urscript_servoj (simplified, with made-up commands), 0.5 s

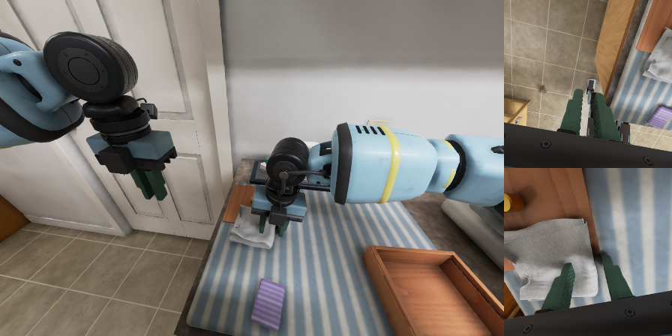R joints 134 15 -103 96 -77 75 -101, 484 1 897, 0 8 -100, 0 -100 -8, 38. L joints 143 52 -87 115 112 -103 65, 430 235 1043, -1 0 -100, -1 -100 0, 15. Torso joints 353. Base. Head 8 35. Camera 219 13 1271, 81 12 -58, 15 -99 0
right: servoj([2.3443, 0.2537, -1.7963, 1.6724, -1.3443, 1.3071, -1.7672])
right: rq_move(167)
left: servoj([2.4964, 0.9072, -1.5097, 2.0045, 1.9564, -1.7944, 1.1413])
left: rq_move(220)
set_torso([0.353])
set_base([0.000, 0.000, 0.0000])
set_head([0.1460, 0.6132])

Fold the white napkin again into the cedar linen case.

right: servoj([2.3350, 0.2476, -1.7995, 1.6677, -1.3543, 1.2986, -1.7648])
right: rq_move(188)
left: servoj([2.4957, 0.9060, -1.5102, 2.0019, 1.9556, -1.7945, 1.1397])
set_head([0.1479, 0.6108])
